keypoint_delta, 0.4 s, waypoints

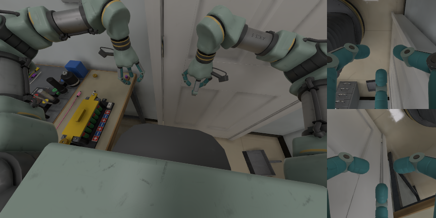R 138 379 336, 1 100 0, -95 1 -30, 36, tips 0 -26 132, 23 12 132, -22 13 132. L -143 362 380, 0 100 -1, -38 0 92, 37, tips 0 26 146, 23 -13 146, -23 -13 146. Base. Camera 517, 0 86 51, 100 0 0

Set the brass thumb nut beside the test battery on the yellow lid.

R500500501496500497504500500t500500500i500499500m500501500 L447516529474499494519502514t500500500i499500500m500500500 B500500499
